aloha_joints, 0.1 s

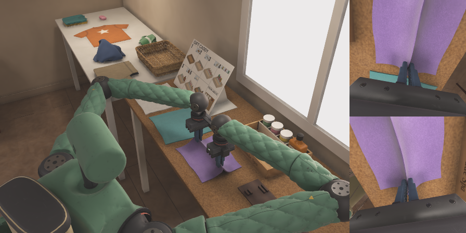R joints 106 44 -99 125 100 -85 13, 605 -111 48, 0 0 -100, 92 -40 0, 6. L joints 96 37 -88 114 96 -93 -37, 682 61 48, 0 0 -100, -92 40 0, 6. Torso joints 487. Base. Camera -282 -662 1057, 60 54 -59, 65 -76 -4
[1.675, 0.646, -1.543, 1.984, 1.669, -1.619, -0.641, 0.05, 1.848, 0.775, -1.723, 2.186, 1.749, -1.489, 0.231, 0.05, 0.487, 0.000, 0.000, 0.000]

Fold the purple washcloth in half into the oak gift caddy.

[1.694, 0.644, -1.527, 1.976, 1.696, -1.641, -0.644, 0.07, 1.876, 0.774, -1.710, 2.177, 1.784, -1.507, 0.223, 0.07, 0.488, 0.000, 0.000, 0.000]
